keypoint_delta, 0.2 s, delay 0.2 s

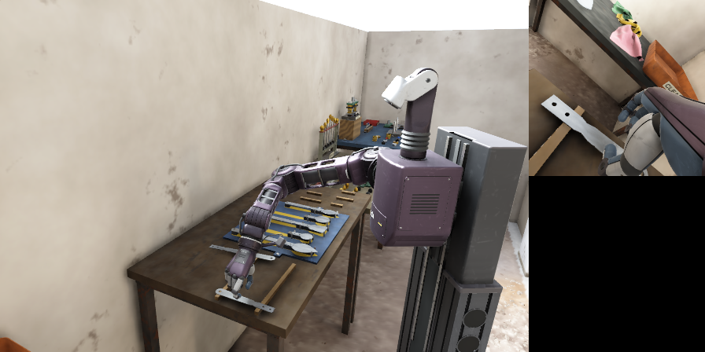R -50 605 798, -2 100 -5, -46 -5 -89, 21, tips 13 16 91, 14 62 92, 6 36 62, -8 34 55, -18 33 50. Base. Camera 1462, 0 32 95, 100 -1 0

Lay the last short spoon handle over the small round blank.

R501509501498499497502500505t500500501i500499500m500500500l500500500 B500500500
